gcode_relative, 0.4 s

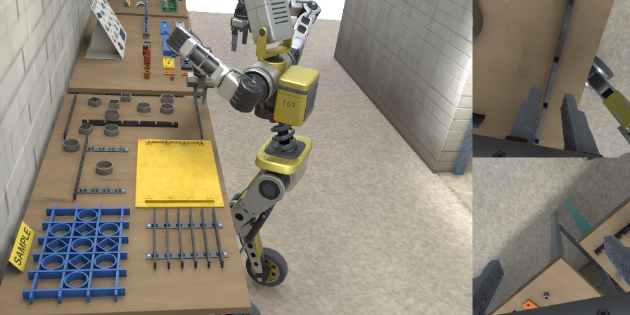R 302 -354 262, 0 0 -100, 0 100 0, 110. L 357 -95 75, 0 0 -100, -86 -51 0, 24. Base. Camera -454 1692 975, 28 -81 -51, -92 -38 10

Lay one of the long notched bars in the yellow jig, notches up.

T2 G91 G1 X-0.3 Y0.0 Z-46.8
